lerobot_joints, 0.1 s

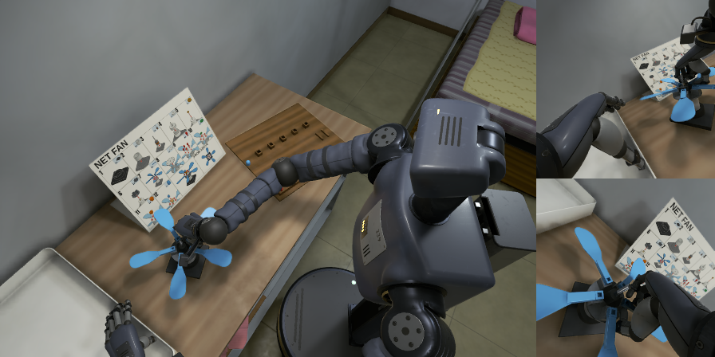R joints 51 9 -61 82 8 -100 78, 605 -50 105, 2 -6 -100, 88 -47 4, 12, tips 17 28 106, 17 66 108, 7 43 74, -10 41 64, -21 39 59. L joints 48 41 -46 64 120 -46 -56, 668 213 151, 16 -54 -82, -67 55 -50, 96, tips 15 12 123, 21 -106 124, 4 -106 125, -12 -107 122, -28 -104 102. Torso joints 723. Base. Camera 358 361 1088, 2 -57 -82, -99 -11 5
{"right_j1.pos": 51.0, "right_j2.pos": 8.6, "right_j3.pos": -60.9, "right_j4.pos": 82.4, "right_j5.pos": 7.7, "right_j6.pos": -99.6, "right_j7.pos": 78.3, "right_grip.pos": 13, "right_thumb_x.pos": 17.4, "right_thumb_y.pos": 27.6, "right_thumb_z.pos": 106.2, "right_index_x.pos": 17.3, "right_index_y.pos": 66.4, "right_index_z.pos": 107.8, "right_middle_x.pos": 6.5, "right_middle_y.pos": 43.5, "right_middle_z.pos": 73.8, "right_ring_x.pos": -9.8, "right_ring_y.pos": 40.9, "right_ring_z.pos": 64.4, "right_little_x.pos": -21.2, "right_little_y.pos": 39.4, "right_little_z.pos": 58.9, "left_j1.pos": 47.9, "left_j2.pos": 41.0, "left_j3.pos": -45.9, "left_j4.pos": 63.8, "left_j5.pos": 120.3, "left_j6.pos": -46.5, "left_j7.pos": -55.8, "left_grip.pos": 100, "left_thumb_x.pos": 15.1, "left_thumb_y.pos": 12.0, "left_thumb_z.pos": 123.1, "left_index_x.pos": 21.1, "left_index_y.pos": -105.7, "left_index_z.pos": 124.2, "left_middle_x.pos": 4.0, "left_middle_y.pos": -106.2, "left_middle_z.pos": 125.3, "left_ring_x.pos": -12.5, "left_ring_y.pos": -106.9, "left_ring_z.pos": 121.5, "left_little_x.pos": -28.1, "left_little_y.pos": -104.4, "left_little_z.pos": 102.2, "t1.pos": 722.9, "forward.pos": 0.0, "left.pos": 0.0, "turn_left.pos": 0.0}

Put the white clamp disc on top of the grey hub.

{"right_j1.pos": 51.9, "right_j2.pos": 8.5, "right_j3.pos": -60.2, "right_j4.pos": 83.5, "right_j5.pos": 8.2, "right_j6.pos": -101.3, "right_j7.pos": 77.6, "right_grip.pos": 13, "right_thumb_x.pos": 17.3, "right_thumb_y.pos": 27.7, "right_thumb_z.pos": 106.2, "right_index_x.pos": 17.1, "right_index_y.pos": 65.8, "right_index_z.pos": 107.7, "right_middle_x.pos": 6.5, "right_middle_y.pos": 43.6, "right_middle_z.pos": 74.0, "right_ring_x.pos": -9.8, "right_ring_y.pos": 40.8, "right_ring_z.pos": 65.1, "right_little_x.pos": -21.2, "right_little_y.pos": 39.3, "right_little_z.pos": 59.7, "left_j1.pos": 47.8, "left_j2.pos": 41.0, "left_j3.pos": -45.9, "left_j4.pos": 63.9, "left_j5.pos": 120.3, "left_j6.pos": -46.5, "left_j7.pos": -55.9, "left_grip.pos": 100, "left_thumb_x.pos": 15.1, "left_thumb_y.pos": 12.0, "left_thumb_z.pos": 123.1, "left_index_x.pos": 21.1, "left_index_y.pos": -105.7, "left_index_z.pos": 124.2, "left_middle_x.pos": 4.0, "left_middle_y.pos": -106.2, "left_middle_z.pos": 125.3, "left_ring_x.pos": -12.5, "left_ring_y.pos": -106.9, "left_ring_z.pos": 121.5, "left_little_x.pos": -28.1, "left_little_y.pos": -104.4, "left_little_z.pos": 102.2, "t1.pos": 722.9, "forward.pos": 0.0, "left.pos": -0.1, "turn_left.pos": 0.0}
